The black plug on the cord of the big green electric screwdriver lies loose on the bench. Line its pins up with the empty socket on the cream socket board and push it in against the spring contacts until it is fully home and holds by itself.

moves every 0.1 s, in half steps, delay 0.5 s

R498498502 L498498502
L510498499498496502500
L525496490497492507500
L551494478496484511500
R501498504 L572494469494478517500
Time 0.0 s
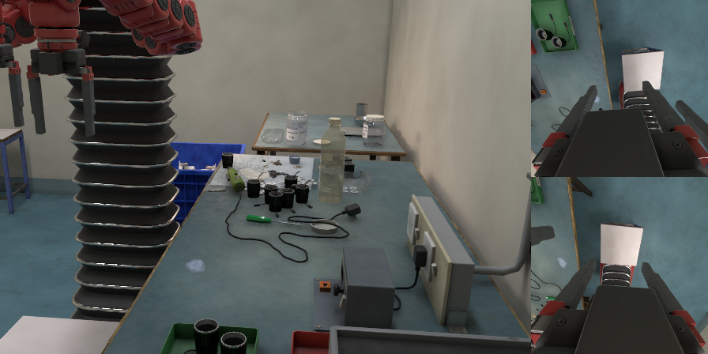C517 R376554503500600500400500508080e347490543 L414554488500600500400500508080e434492533

L596494464493472519500
L614498465491468522500e599512502
L625502470491466520500e605502513
L632508477490466518500e606504521
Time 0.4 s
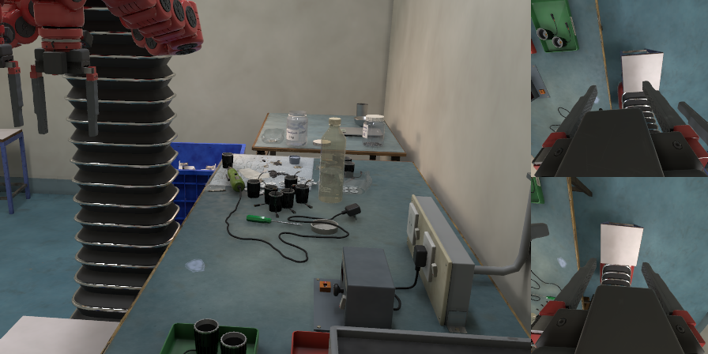C517 R376554503500600500400500508080e347490542 L416554487498600499400498505080e436492533

Re502498498 L631510487490466516500e600514522
L635516495490466516500e599528526
L634520503492466513500
L635526509492466511500e587530532
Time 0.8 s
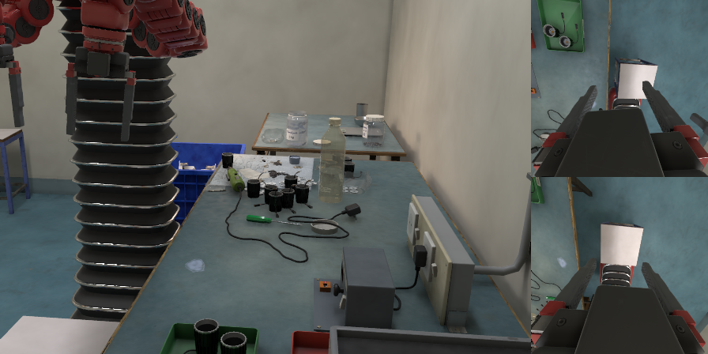C517 R376554503500600500400500508080e347491543 L437554480485599493402484486080e454494533

L632526517493468509500e582516537
L631528525493468507500e582512547
L628530534495468507500e578518549
L625532540495468505500e572528550
